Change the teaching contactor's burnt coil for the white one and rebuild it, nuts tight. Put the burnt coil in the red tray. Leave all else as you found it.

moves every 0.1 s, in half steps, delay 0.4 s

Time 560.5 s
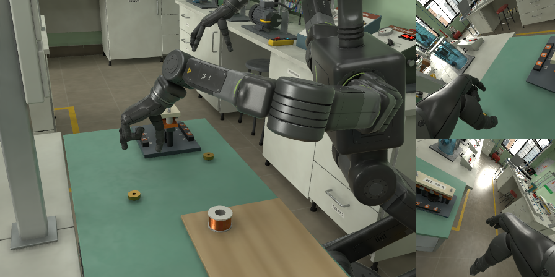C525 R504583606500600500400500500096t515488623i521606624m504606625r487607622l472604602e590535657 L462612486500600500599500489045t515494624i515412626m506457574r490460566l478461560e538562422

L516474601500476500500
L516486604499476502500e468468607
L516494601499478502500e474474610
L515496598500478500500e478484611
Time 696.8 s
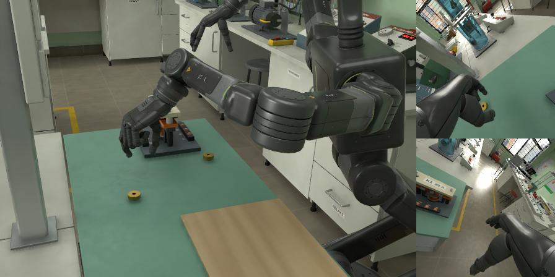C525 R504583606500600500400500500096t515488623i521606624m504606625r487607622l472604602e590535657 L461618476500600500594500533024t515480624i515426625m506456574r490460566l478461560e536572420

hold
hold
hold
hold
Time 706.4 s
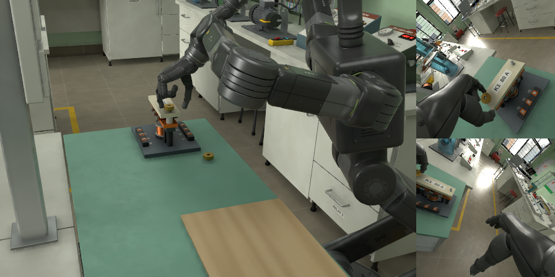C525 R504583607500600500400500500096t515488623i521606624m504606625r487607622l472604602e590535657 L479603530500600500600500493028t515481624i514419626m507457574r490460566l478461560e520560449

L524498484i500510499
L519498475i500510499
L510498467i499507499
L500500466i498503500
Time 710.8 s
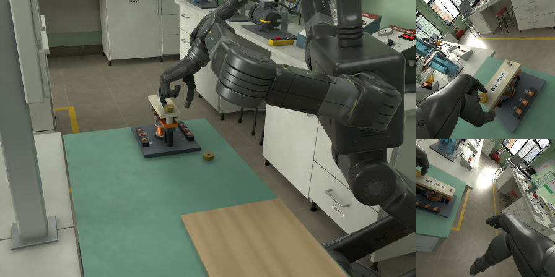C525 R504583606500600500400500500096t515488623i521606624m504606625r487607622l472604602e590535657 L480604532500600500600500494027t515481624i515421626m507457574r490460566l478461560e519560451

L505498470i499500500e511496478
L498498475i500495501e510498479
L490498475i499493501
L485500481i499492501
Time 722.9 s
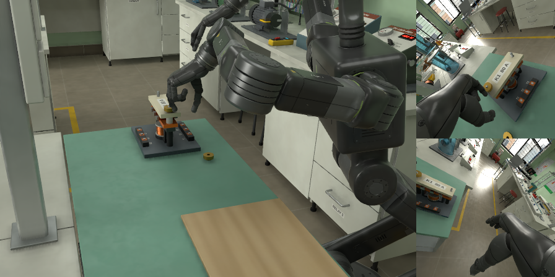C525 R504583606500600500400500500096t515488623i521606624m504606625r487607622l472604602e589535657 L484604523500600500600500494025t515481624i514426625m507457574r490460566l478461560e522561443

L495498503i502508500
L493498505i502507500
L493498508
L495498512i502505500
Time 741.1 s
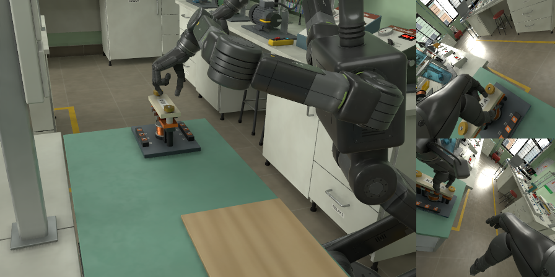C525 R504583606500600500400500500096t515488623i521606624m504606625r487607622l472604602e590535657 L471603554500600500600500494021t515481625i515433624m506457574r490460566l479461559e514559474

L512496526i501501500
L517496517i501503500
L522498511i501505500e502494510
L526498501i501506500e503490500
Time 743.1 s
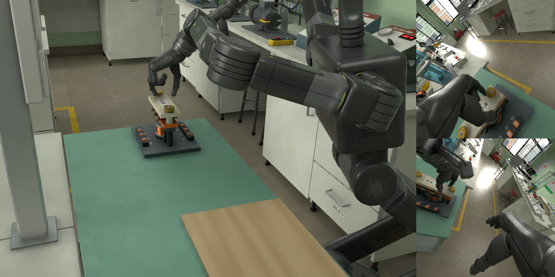C525 R504583606500600500400500500096t515488623i521606624m504606625r487607622l472604602e589535657 L468604555500600500600500494026t515481625i513423626m506457574r490460566l479461559e514560477

Li501505500
Li501506500
L505498504i501507499
L509498514
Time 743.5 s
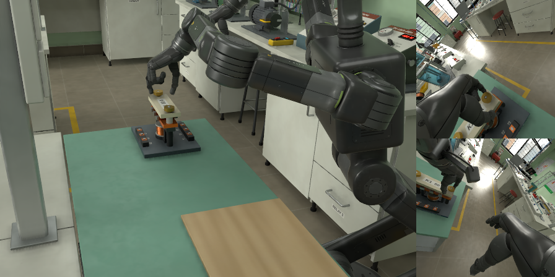C525 R504583607500600500400500500096t515488623i521606624m504606625r487607622l472604602e590535657 L468604558500600500600500494028t515481625i514420626m506457574r490460566l479461559e514560480

L515498519i501508499
L522498517e504492511
L526496510i501510499
L530496499i500511499
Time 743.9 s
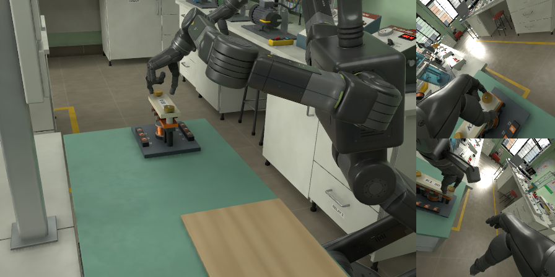C525 R504583606500600500400500500096t515488623i521606624m504606625r487607622l472604602e590535657 L468604559500600500600500494027t515481625i515421626m506457574r490460566l479461559e514560480

L529498488
L523498477i499508499
L512500471i499504499
L503500469i499500500
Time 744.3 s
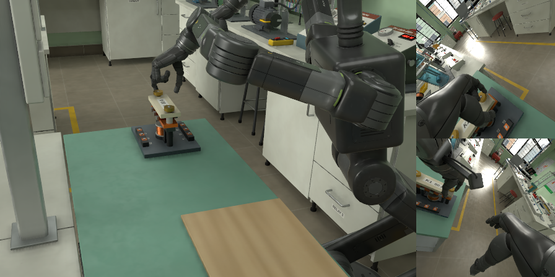C525 R504583607500600500400500500096t515488623i521606624m504606625r487607622l472604602e590535657 L471604562500600500600500493027t515481625i516422626m506456574r490460566l479461559e514559482

L497500473i499495501
L490498478i499493501
L485498484i499492501
L478498489i499491501
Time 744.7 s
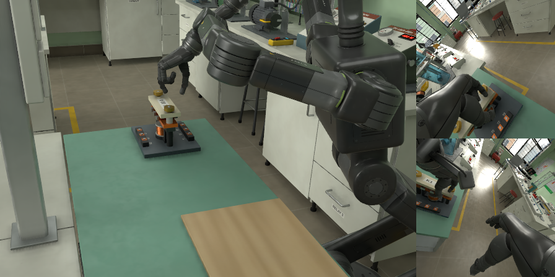C525 R504583606500600500400500500096t515488623i521606624m504606625r487607622l472604602e590535657 L475604558500600500600500493022t515481625i516432624m506457574r490460566l479461559e514559478

L474500496i499490501
L475500507i499488501
L483500517
L489498525i500494500
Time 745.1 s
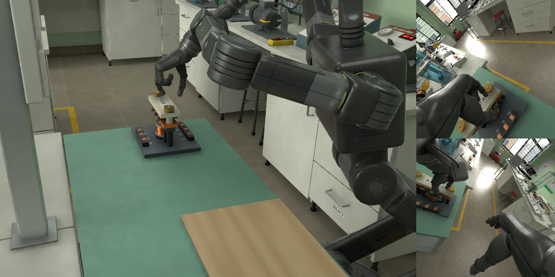C525 R504583606500600500400500500096t515488623i521606624m504606625r487607622l472604602e590535657 L473604554500600500600500493022t515481625i515432625m506457574r490460566l479461559e514559474

L499496526
L507496522i501501500
L515496519i501504500e504490517
L519498514i501506500
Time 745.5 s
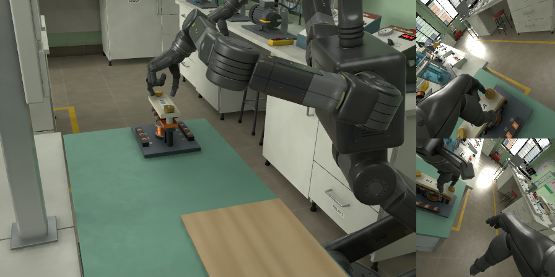C525 R504583606500600500400500500096t515488623i521606624m504606625r487607622l472604602e590535657 L468604557500600500600500494028t515481625i514420626m506456574r490460566l479461559e514561478

L525498508i500508500
L528498501i500510500
L528498490i500512500
L523498477i500513499
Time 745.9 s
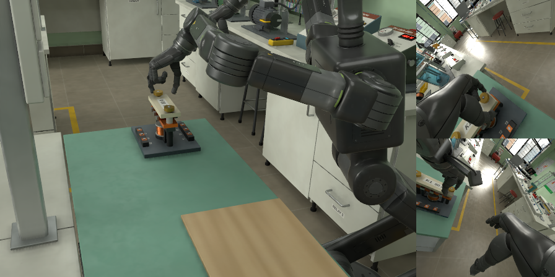C525 R504583606500600500400500500096t515488623i521606624m504606625r487607622l472604602e590535657 L469604561500600500600500494029t515481625i515418626m506456574r490460566l479461559e514560481

L513498469i499510499
L505498464i498505499
L495500469i499499500
L490500475i499497500
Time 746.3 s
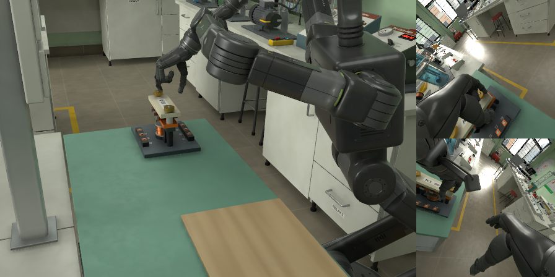C525 R504583607500600500400500500096t515488623i521606624m504606625r487607622l472604602e590535657 L474604562500600500600500493026t515481625i517424626m506456574r490460566l479461559e514559481

L485500484500500500500i499494500
L479498490i499494500
L477498496i499492501
L476498506i499489501
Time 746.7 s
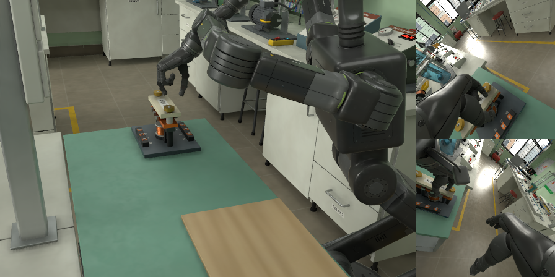C525 R504583606500600500400500500096t515488623i521606624m504606625r487607622l472604602e589535657 L474604555500600500600500494021t515481625i515433625m506457574r490460566l479461559e514559476

L483500517i500489501
L489498525i500491501
L499498528i501496501
L507496525i501500500
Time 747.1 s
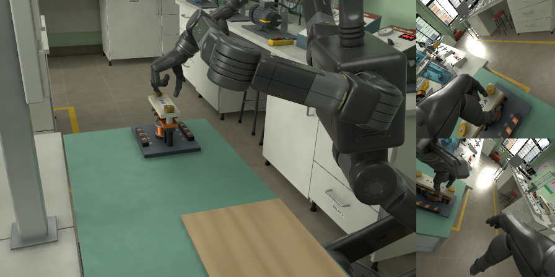C525 R504583606500600500400500500096t515488623i521606624m504606625r487607622l472604602e590535657 L470604554500600500600500494022t515481625i515431625m506456574r490460566l479461559e514560474

L515496519i501504500
L519496514i500506500
L525498508i500507500e503490505
L527498500i500509499
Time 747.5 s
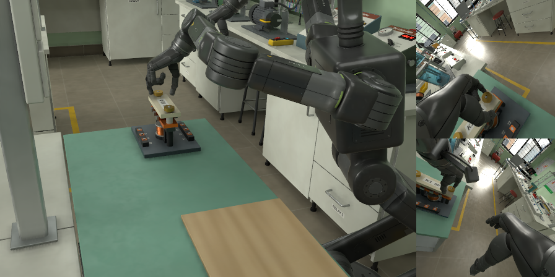C525 R504583607500600500400500500096t515488623i521606624m504606625r487607622l472604602e590535657 L468604559500600500600500494028t515481625i514419626m506456574r490460566l479461559e513561479

L526498488i500511499
L524498478i500512499
L516498469i499511499
L505498464
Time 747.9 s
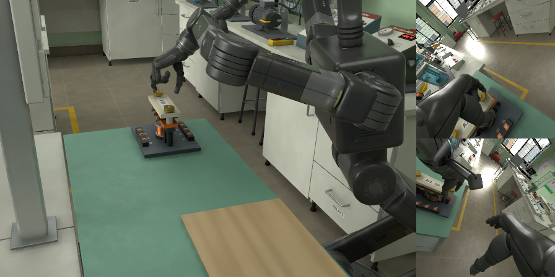C525 R504583606500600500400500500096t515488623i521606624m504606625r487607622l472604602e590535657 L472604562500600500600500493029t515481625i516418626m506456574r490460566l479461559e514559482

L494500468i498500500
L490500475i499496500
L485500484i499494501
L479498490i499493501
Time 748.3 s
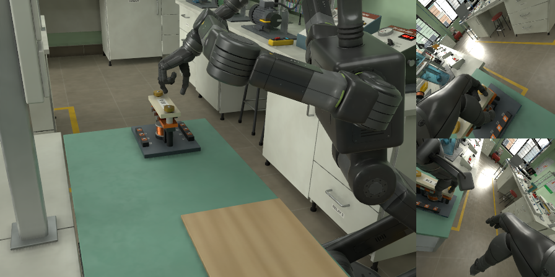C525 R504583606500600500400500500096t515488623i521606624m504606625r487607622l472604602e590535657 L475604558499600500600501493022t515481625i516431625m506456574r490460566l479461559e514559478

L476498497i499492501
L476500506i499490501
L483500517i500490501
L489498525
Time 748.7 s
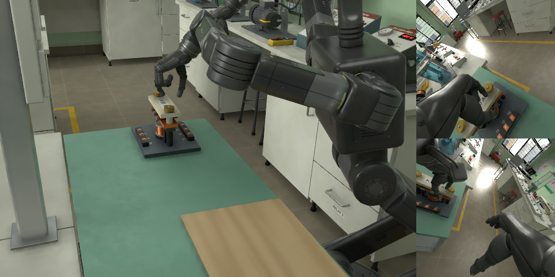C525 R504583606500600500400500500096t515488623i521606624m504606625r487607622l472604602e589535657 L473604554500600500600500493021t515481625i515433624m506457574r490460566l479461559e514560474

L496496523i501497500
L502496510i501500500
Li501502500
Li500504500
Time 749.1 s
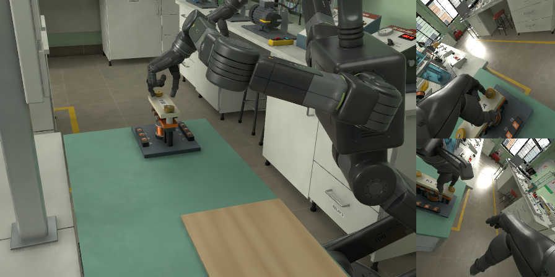C525 R504583606500600500400500500096t515488623i521606624m504606625r487607622l472604602e590535657 L468605557500600500600500494027t515481625i514421626m506456574r490460566l479461559e513561478

Li500505500
Li500506499
Li500507499
L506498502i500507499
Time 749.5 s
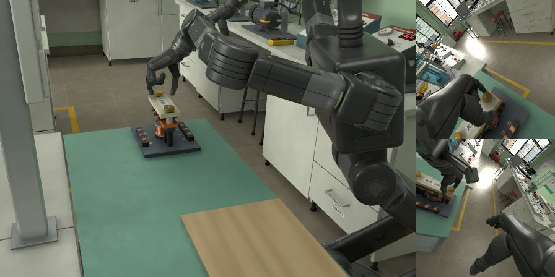C525 R504583606500600500400500500096t515488623i521606624m504606625r487607622l472604602e590535657 L468604558500600500600500493028t515481625i515420626m506456574r490460566l479461559e513561479

L508498507i500508499
L508496509
L509496511i501509499
L513498509i501510499
L515498507i501511499
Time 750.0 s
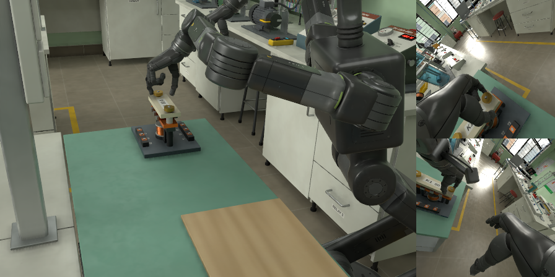C525 R504583606500600500400500500096t515488623i521606624m504606625r487607622l472604602e590535657 L468604559500600500600500494027t515481625i515421625m506456574r490460566l479461559e513561479

L516498506e503492505
L517498504i501512499
L518498500i501513499
L518498494
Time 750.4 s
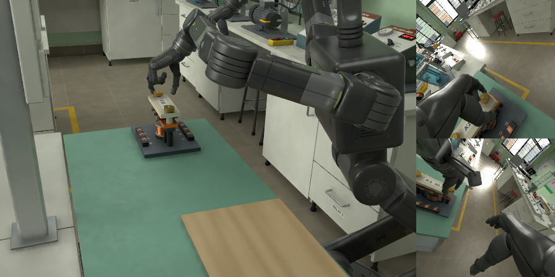C525 R504583606500600500400500500096t515488623i521606624m504606625r487607622l472604602e590535657 L468604560500600500600500494027t515481625i515421625m506456574r490460566l479461559e513561481

L515498492i500510498
L514498491
L512498489i499501500
L509498489i499498501
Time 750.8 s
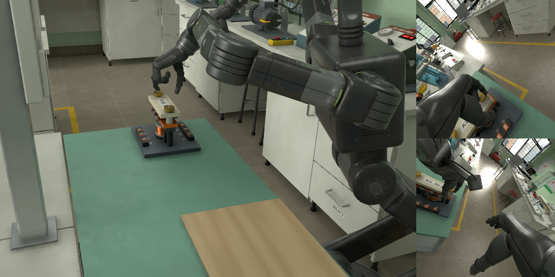C525 R504583607500600500400500500096t515488623i521606624m504606625r487607622l472604602e590535657 L472604562500600500600500493023t515481625i516430625m506456574r490460566l479461559e514560482

L509498489i499496501
L508498488i499495501
L506498487i498494501
L505498485i498493501
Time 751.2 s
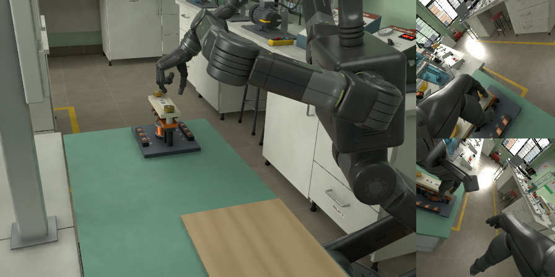C525 R504583606500600500400500500096t515488623i521606624m504606625r487607622l472604602e590535657 L474604561500600500600500493021t515481625i516435624m506457574r490460566l479461559e514559480

L500498484i498492500
L499498483i498492500
L497498482i498491500
L496500483i498490501
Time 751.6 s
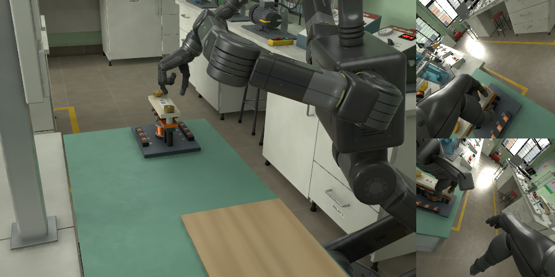C525 R504583606500600500400500500096t515488623i521606624m504606625r487607622l472604602e590535657 L475604559500600500600500493022t515481625i516432625m506456574r490460566l479461559e514559478

L493500486i499490501
L489500488i499489501
L489500488
L488500489i499488501
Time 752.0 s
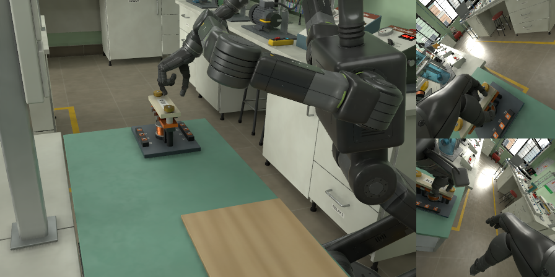C525 R504583606500600500400500500096t515488623i521606624m504606625r487607622l472604602e589535657 L475604556500600500600500493023t515481625i515430625m506456574r490460566l479461559e514559476

L487500494i499489500
L486500498i499490500
L487500499i500493500
L490498499i500497500
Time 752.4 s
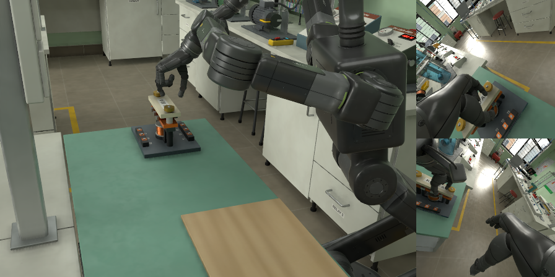C525 R504583606500600500400500500096t515488623i521606624m504606625r487607622l472604602e589535657 L474604554500600500600500493024t515481625i515428625m506456574r490460566l479461559e514560474

L492496501i501501500
L493496505i501506500
L493498505i501507500
L493498505i501506500
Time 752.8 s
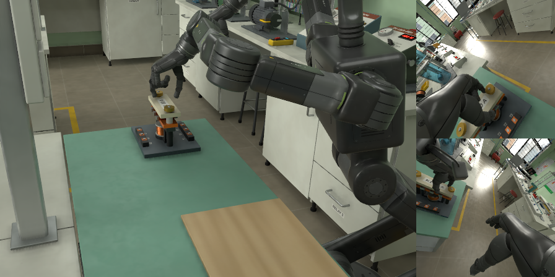C525 R504583606500600500400500500096t515488623i521606624m504606625r487607622l472604602e590535657 L470605554500600500600500494029t515481625i514417625m506456574r490460566l479461559e514560474

L496498507i501505500
L499498510i500504500
L501498511i500504500
L501498514i501505500
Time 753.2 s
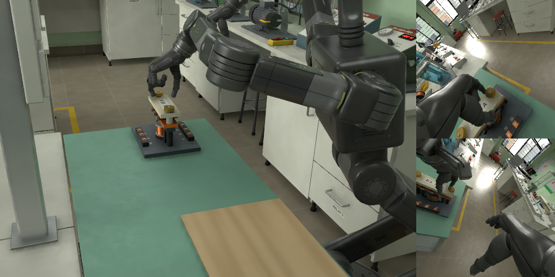C525 R504583606500600500400500500096t515488623i521606624m504606625r487607622l472604602e590535657 L469604555500600500600500494027t515481625i515422625m506456574r490460566l479461559e514561475

L502498513
L507498514
L509498514i502507499
L511498512e502494510
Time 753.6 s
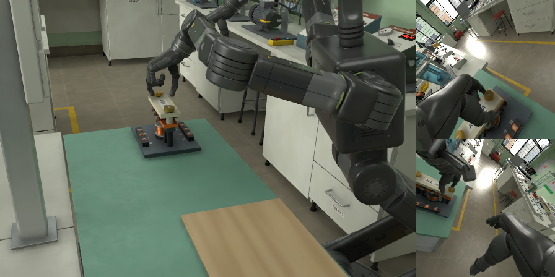C525 R504583606500600500400500500096t515488623i521606624m504606625r487607622l472604602e590535657 L468604556500600500600500494026t515481625i514423626m506457574r490460566l479461559e513561478

L512498511i502509499
L515498510i502510499
L518498510i502511499
L519498506i501512498
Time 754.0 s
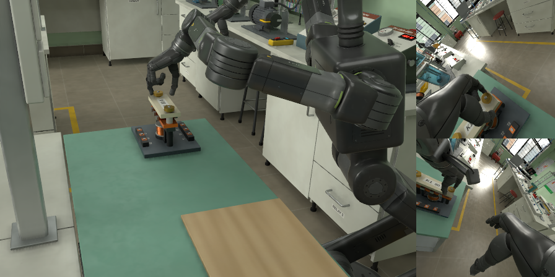C525 R504583606500600500400500500096t515488623i521606624m504606625r487607622l472604602e590535657 L468605559500600500600500494027t515481625i515422626m506457574r490460566l479461559e513561480

L517496502i500511498
L517496499i500512498
L518496494
L518496492i499514498
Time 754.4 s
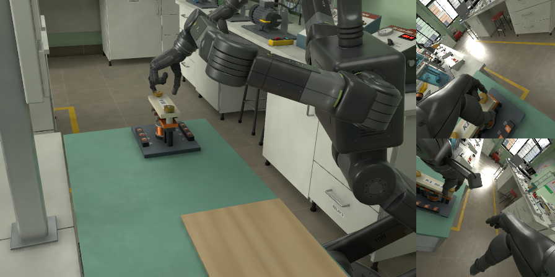C525 R504583607500600500400500500096t515488623i521606624m504606625r487607622l472604602e590535657 L469605561500600500600500493026t515481625i516423626m506457574r490460566l479461559e514560482

L516496490
L512498489i498503500
L508498488i499497501
L508498488i499492501
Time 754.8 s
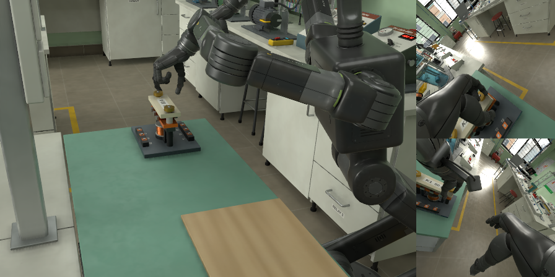C525 R504583607500600500400500500096t515488623i521606624m504606625r487607622l472604602e590535657 L472605562500600500600500493023t515481625i517431625m506456574r490460566l479461559e514560482

L508498488i500491501
L506498484i499491501
L502498483i499491501
L499498480i498492501
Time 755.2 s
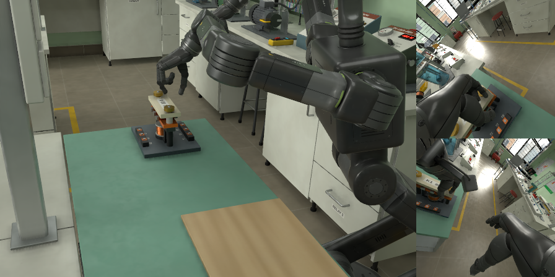C525 R504583606500600500400500500096t515488623i521606624m504606625r487607622l472604602e590535657 L474604560500600500600500493021t515481625i516433625m506457574r490460566l479461559e514560479

L497500479i498491501
L496500478i497490501
L493500481i497489500
L489500485
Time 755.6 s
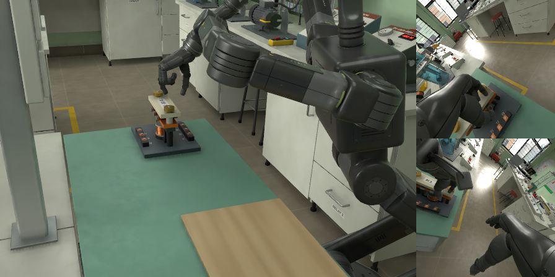C525 R504583607500600500400500500096t515488623i521606624m504606625r487607622l472604602e590535657 L476604559500600500600500492023t515481625i517430625m506456574r490460566l479461559e514560478

L488502487i497489500
L488502487i497487501
L485502487i497485501
L484500491
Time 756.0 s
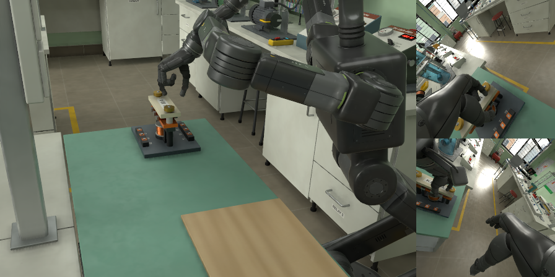C525 R504583606500600500400500500096t515488623i521606624m504606625r487607622l472604602e589535657 L475604556500600500600500493023t515481625i515429625m506456574r490460566l479461559e514560475

L484500497i499488500
L484500500i500489500
L490498499i501504500
L494496500i502509500
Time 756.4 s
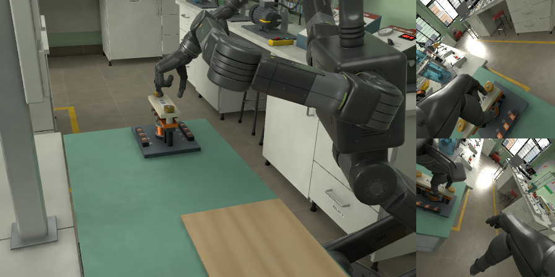C525 R504583606500600500400500500096t515488623i521606624m504606625r487607622l472604602e589535657 L473604553500600500600500494025t515481625i514425625m506456574r490460566l479461559e514560474

L495496503i501509500
L493498505i501506500
L493498508i501505500e501496511
L496498510i501505500e501494514
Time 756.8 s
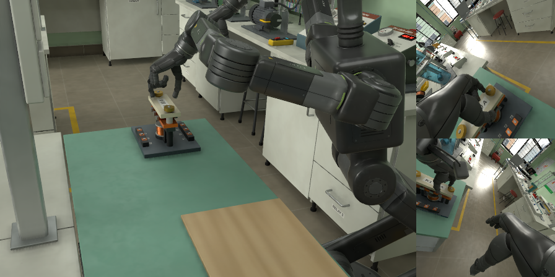C525 R504583607500600500400500500096t515488623i521606624m504606625r487607622l472604602e590535657 L470605554500600500600500493029t515481625i514418626m506456574r490460566l479461559e514561474

L499498510
L501496511
L502496513i501505499
hold
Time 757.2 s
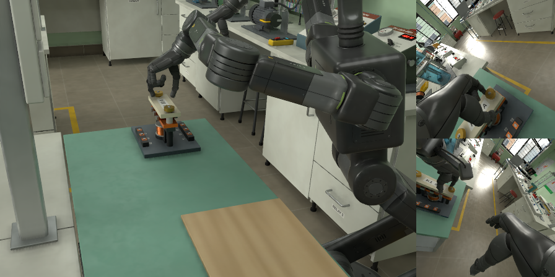C525 R504583606500600500400500500096t515488623i521606624m504606625r487607622l472604602e590535657 L468605555500600500600500494026t515481625i515424626m506457574r490460566l479461559e514561476

L505498507i502506499
Li502507499
hold
Li502508499
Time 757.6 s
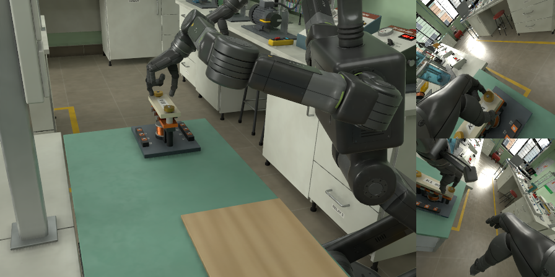C525 R504583606500600500400500500096t515488623i521606624m504606625r487607622l472604602e590535657 L467605557500600500600500494026t515481625i514423626m506457574r490460566l479461559e514560478

hold
L504496501500496500500i502509499
L503496500500488500500
L503498500500480500500i501509499
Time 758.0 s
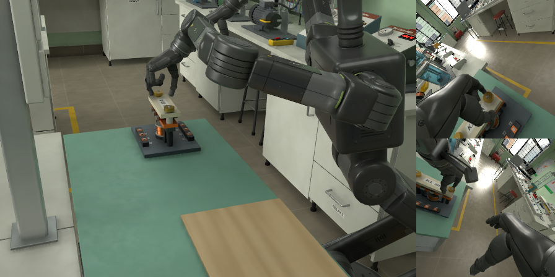C525 R504583606500600500400500500096t515488623i521606624m504606625r487607622l472604602e590535657 L467605557500600500600500494026t515481625i514423625m506457574r490460566l479461559e514560479

L501498498500472500500i501509499
L498498499500468500500
L498498499500466500500i500509499
L498498499500466500500
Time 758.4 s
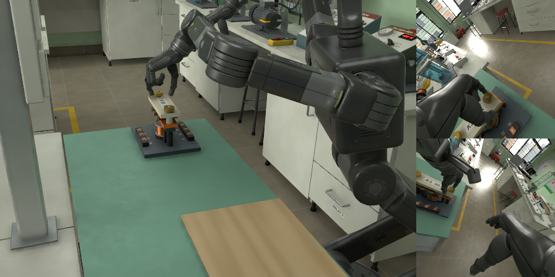C525 R504583606500600500400500500096t515488623i521606624m504606625r487607622l472604602e590535657 L467605558500600500600500500026t515481625i516424625m506457574r490460566l479461559e514560480

L497498497500466500500i499506499
L497500497500468500500i500504499e507498535
L497500497500472500500t500495500i499500500
L498498499500478500500t500489500i499497501
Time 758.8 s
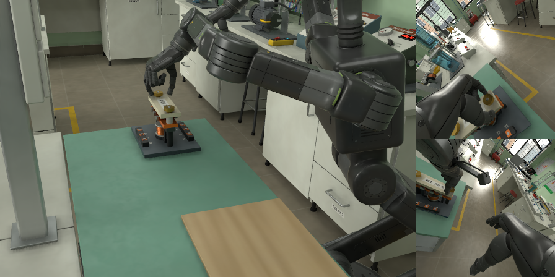C525 R504583606500600500400500500096t515488623i521606624m504606625r487607622l472604602e590535657 L466605558500600500597500523024t515481625i516428625m506457574r490460566l479461559e514560486

L500498497500486500500t500487500
Lt500496499i500504500
Lt501491497i502515497m500500498r500500498l500500498
Lt502483494i503522494m500500497r500500497l501500497
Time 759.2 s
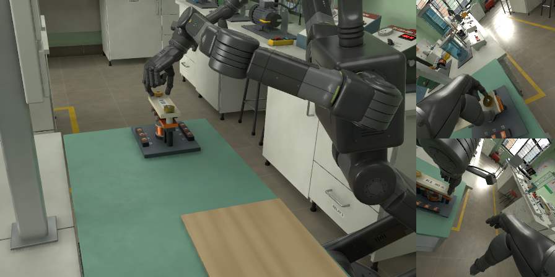C525 R504583606500600500400500500096t515488623i521606624m504606625r487607622l472604602e590535657 L465605558500600500590500543020t515479625i515431625m506457574r490460566l479461559e515559493

Lt502479493i503521493m500500497
Lt502478493i503520493m500500497r500500497l501499497
Li503520493m500500497r500500497
Lm500500497l500500498
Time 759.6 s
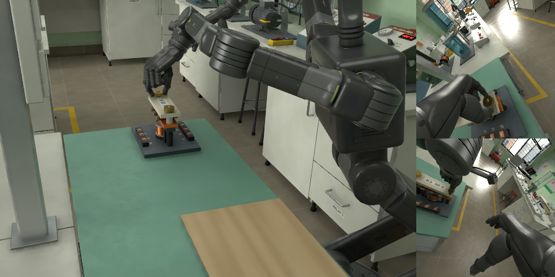C525 R504583606500600500400500500096t515488623i521606624m504606625r487607622l472604602e590535657 L465605558500600500588500547011t515472624i516434625m506457573r490460565l479461558e515560495

Lm500500497r500500497l500500498
L501496498502502501500
L501496498502520501500m500500497r500499497l500499498
L501498498500542500500
L501498498500554500500m500500497r500499498l500499498
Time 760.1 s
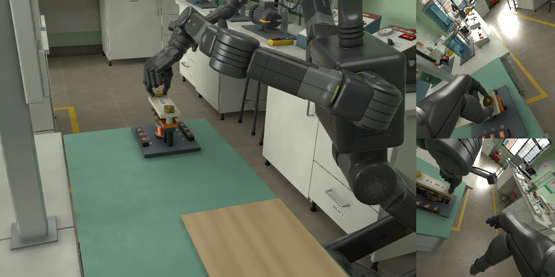C525 R504583606500600500400500500096t515488623i521606624m504606625r487607622l472604602e590535657 L465605558500600500588500547011t516471624i516435625m506456569r490460561l479460555e515560495

L501496498500558500500e495498448
L501496498500560500500
L503496500502560501500t497478492m500499499r499499499l500499500
L503498500502558501500
